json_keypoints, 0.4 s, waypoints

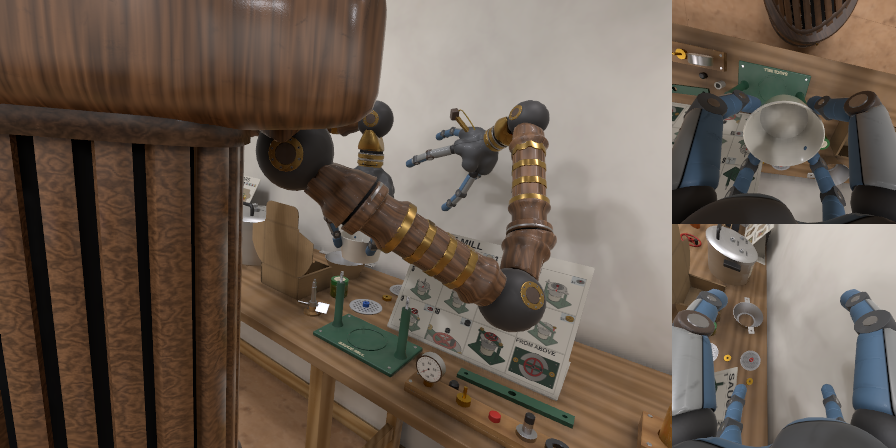R 486 -670 1211, 82 28 -50, 24 -96 -15, 195, tips 0 -110 179, 109 0 179, 0 109 179, -109 0 179. L 303 -417 1046, 0 1 -100, -17 98 1, 96, tips 0 57 179, 56 0 179, 0 -58 179, -57 0 179. Base. Camera -550 -244 1304, 96 -12 -25, -10 -99 8
{"right": {"points": [388.3, -704.4, 1271.9, 459.9, -567.1, 1227.0, 512.3, -773.6, 1195.6], "thumb": [0.0, -109.6, 178.9], "index": [109.4, 0.0, 179.0], "middle": [0.0, 109.4, 179.0], "ring": [-109.4, 0.0, 179.0]}, "left": {"points": [303.1, -418.5, 1166.2, 292.5, -360.4, 1046.8, 312.7, -474.1, 1045.6], "thumb": [0.0, 57.2, 178.6], "index": [56.3, -0.2, 178.5], "middle": [-0.4, -57.9, 178.7], "ring": [-57.0, 0.2, 178.7]}, "base": [0.0, 0.0, 0.000]}

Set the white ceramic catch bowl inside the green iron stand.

{"right": {"points": [388.8, -703.9, 1271.7, 460.4, -566.6, 1226.7, 512.9, -773.2, 1195.6]}, "left": {"points": [287.3, -447.5, 1061.2, 286.8, -397.2, 941.2, 287.7, -497.7, 941.2], "thumb": [0.0, 46.5, 175.9], "index": [41.6, -0.9, 174.7], "middle": [0.0, -41.8, 175.0], "ring": [-41.9, 1.6, 174.8]}}
